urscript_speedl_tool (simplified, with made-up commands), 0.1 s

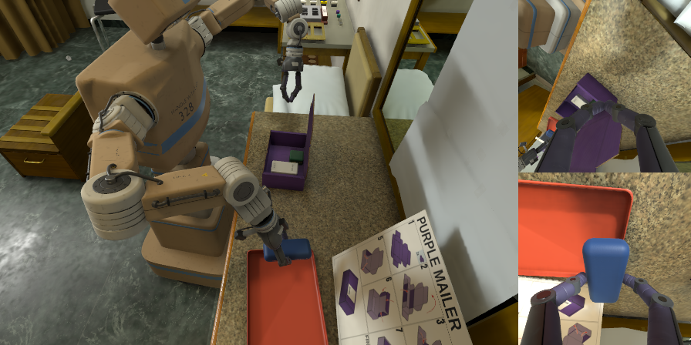R 68 699 355, 38 93 2, -5 0 100, 49, tips 0 -33 146, 0 33 146. L 113 630 932, -6 91 -42, 79 30 53, 0, tips 0 7 146, 0 -7 146. Base. Camera 785, 0 75 66, 100 0 0

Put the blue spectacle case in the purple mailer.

right: speedl(in_tool([0.048, 0.326, -0.101, 0.10, -0.01, 0.23]), a=5)
right: rq_move(186)
right: set_thumb([0.000, 0.000, 0.000])
right: set_index([0.000, 0.000, 0.000])
left: speedl(in_tool([0.001, -0.003, -0.001, 0.00, 0.00, 0.00]), a=5)
left: rq_move(255)
left: set_thumb([0.000, 0.000, 0.000])
left: set_index([0.000, 0.000, 0.000])
set_base([0.000, 0.000, 0.00])
